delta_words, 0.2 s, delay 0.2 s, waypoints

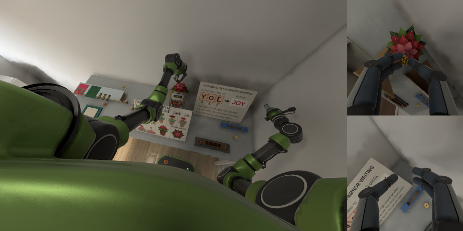R 597 642 327, 48 70 53, 52 26 -81, 29, tips 0 -24 146, 12 22 147, -12 23 147. L 49 715 650, -2 100 4, 85 0 53, 9, tips 0 13 144, 12 -13 146, -12 -13 146. Base. Camera 953, 0 90 43, 100 0 0

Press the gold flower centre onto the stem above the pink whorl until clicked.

R left 1 tipnear 1 close 1t500500500i500500500m500500500 L right 6 down 17 away 1 tipnear 1 cw 1 close 9t500494497i500506498m500505498 B500500500
